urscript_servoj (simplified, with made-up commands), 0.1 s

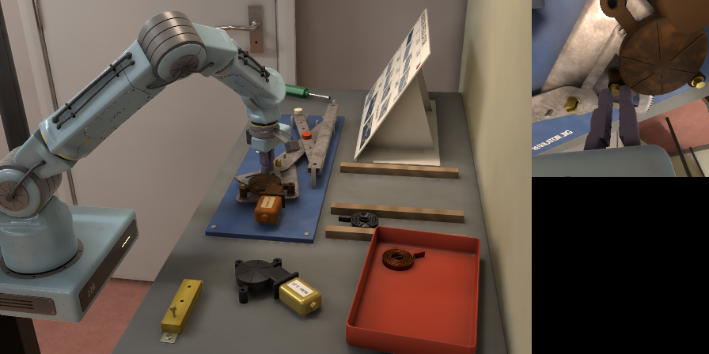R joints -6 47 49 100 -61 63 -99, 473 322 54, 0 0 -100, -41 -91 0, 9. Torso joints 571. Base. Camera 769 -1006 727, -19 87 -46, 98 20 -4
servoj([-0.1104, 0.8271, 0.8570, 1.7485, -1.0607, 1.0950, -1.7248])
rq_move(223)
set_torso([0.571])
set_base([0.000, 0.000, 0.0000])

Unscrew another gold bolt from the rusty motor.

rq_move(169)
set_base([0.000, 0.000, 0.0002])
